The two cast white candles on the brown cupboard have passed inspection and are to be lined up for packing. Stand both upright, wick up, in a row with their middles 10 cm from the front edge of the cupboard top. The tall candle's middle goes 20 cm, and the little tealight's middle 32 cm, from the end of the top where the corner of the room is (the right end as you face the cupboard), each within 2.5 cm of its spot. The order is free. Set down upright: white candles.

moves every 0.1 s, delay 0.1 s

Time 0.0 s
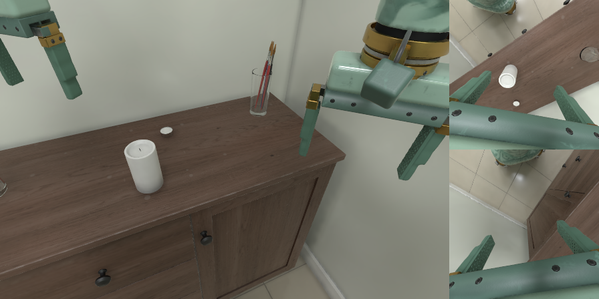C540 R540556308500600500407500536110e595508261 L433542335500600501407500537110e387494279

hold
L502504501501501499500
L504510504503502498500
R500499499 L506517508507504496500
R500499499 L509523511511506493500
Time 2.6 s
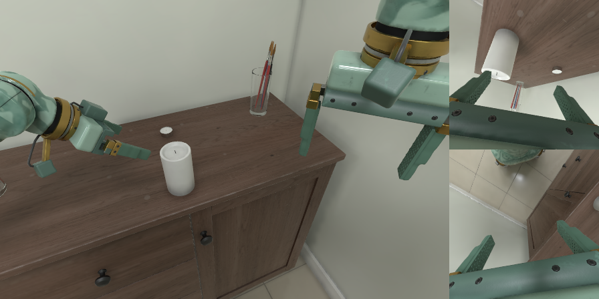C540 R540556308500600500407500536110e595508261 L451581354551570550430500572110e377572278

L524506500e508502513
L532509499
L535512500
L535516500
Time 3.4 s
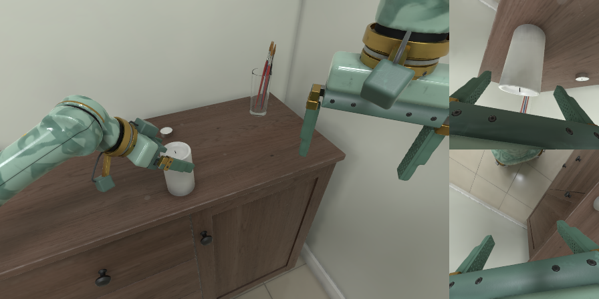C540 R540556308500600500407500536110e595508261 L473592355551570550430500571110e389581289

L504514501
L502508501501501500460e505509497
L501504501501500500460
L500502500500500500460
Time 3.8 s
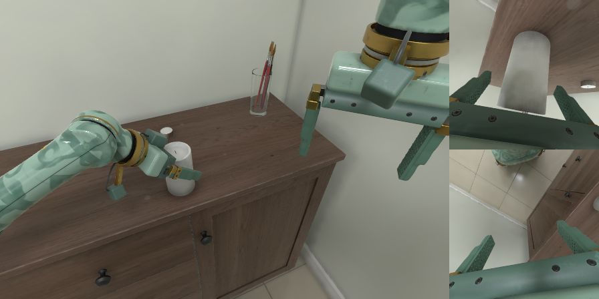C540 R540556308500600500407500536110e595508261 L475598356552570550430500572103e392586288

L500500499500500500485
hold
hold
hold
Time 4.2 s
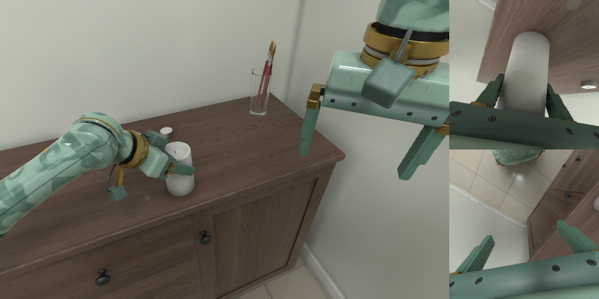C540 R540556308500600500407500536110e595508261 L475599356552569550430500572066e392586288

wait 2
L500493499
L500484500
L500470500
L499460500
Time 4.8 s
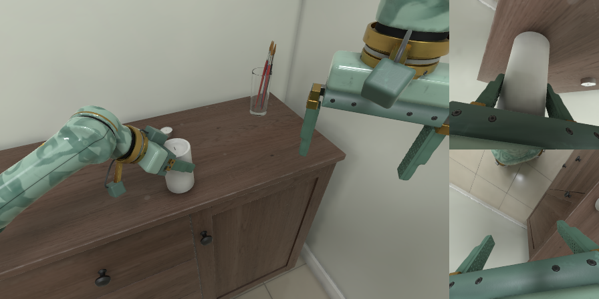C540 R540556308500600500407500536110e595508260 L475595356551570550430500572066e392585289

L500465500
L500475500
L500486499
hold
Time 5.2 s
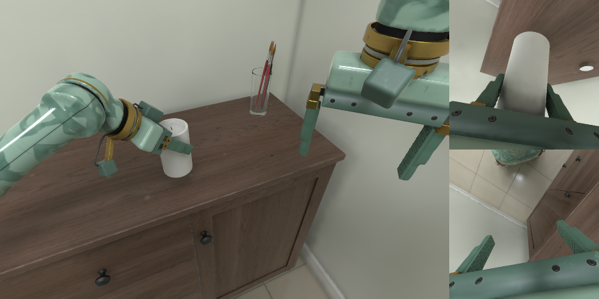C540 R540556308500600500407500536110e595508260 L475582356551570550430500572066e391577295

hold
hold
L507499503
L515499508
L526500514
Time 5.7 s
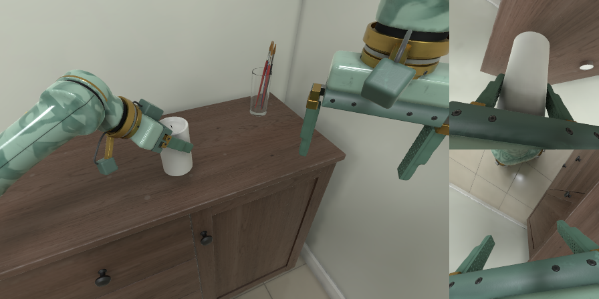C540 R540556308500600500407500536110e595508261 L476582357551570550430500572066e393577296

L535501518e540514522
L543502521
L546502523
L547501524
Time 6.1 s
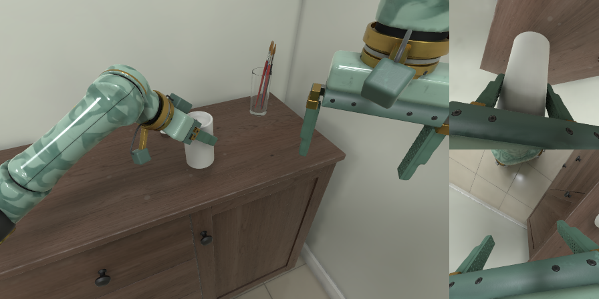C540 R540556308500600500407500536110e595508260 L490583364551570550430500572066e408582305

L546501523
L547501523
L546502523
L544504523
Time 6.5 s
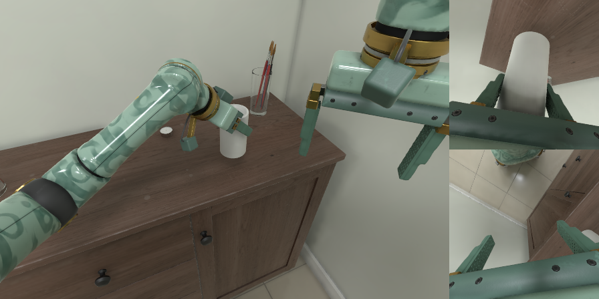C540 R540556308500600500407500536110e595508260 L510585375551570550430500572066e429582313

L543508522
L535514518501500500500
L527519513
L517521508
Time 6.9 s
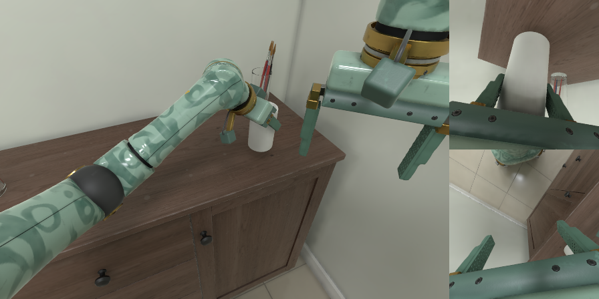C540 R540556308500600500407500536110e594508260 L528589385551570550430500572066e448579315

L509520503
L502516500
L500511499
hold
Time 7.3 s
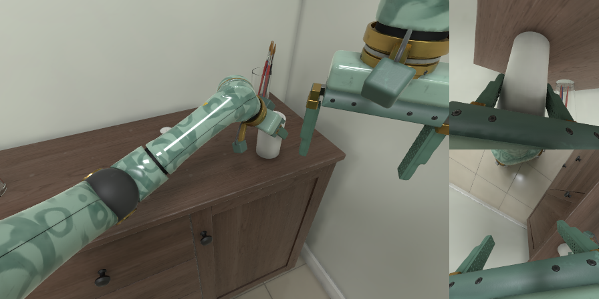C540 R540556308500600500407500536110e595508260 L533598387551570550430500572066e452580314

L499502499
hold
hold
L500499499500500500500
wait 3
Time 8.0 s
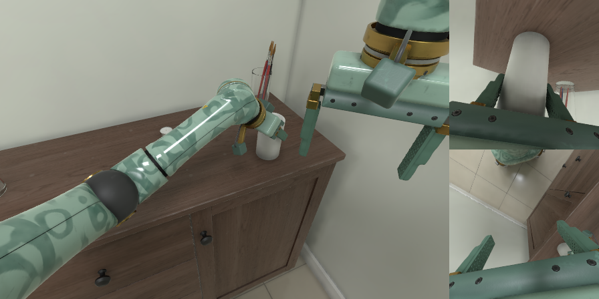C540 R540556308500600500407500536110e595508261 L533598387552569550430500572066e452581314

L500498499
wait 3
L500498499500500500529
L500499499
hold
hold
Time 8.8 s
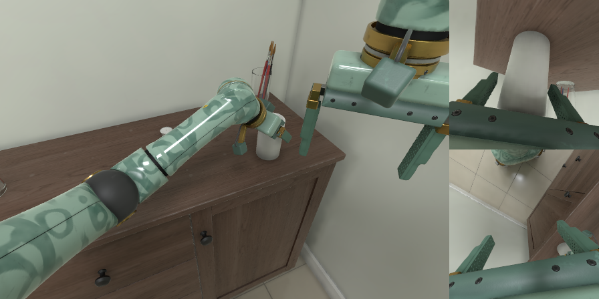C540 R540556308500600500407500536110e595508261 L533598387552569550430500572088e452580314

L499500500
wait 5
L500499499
hold
hold
L499498499500500500516
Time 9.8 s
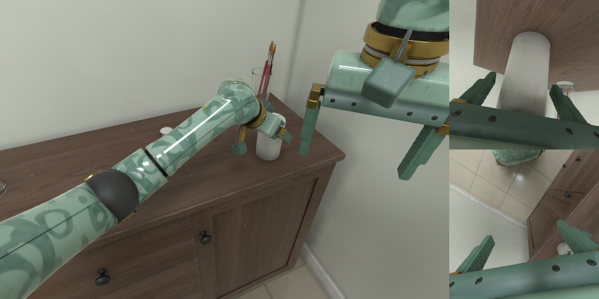C540 R540556308500600500407500536110e595508261 L533598387552569550430500572095e452581314

L495495495
L489491492
L478484489499499501500
L466480488498498501500
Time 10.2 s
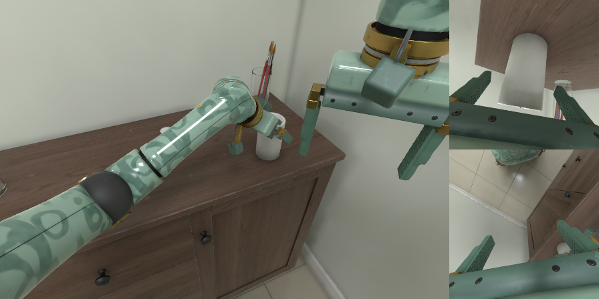C540 R540556308500600500407500536110e595508261 L530596385551570550430500571110e450581314

L455485494496496503500
L448494503493493505500
L447503511492492505500
L447509516491491505500
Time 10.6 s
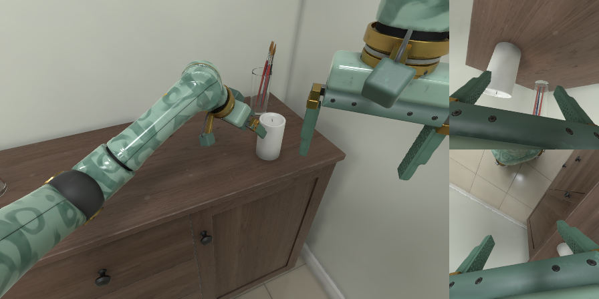C540 R540556308500600500407500536110e595508261 L510591384544575549425501566110e438581314

L448513518491491506500
L448513519492491506468
L449514519492491506500
L449514519492491506500
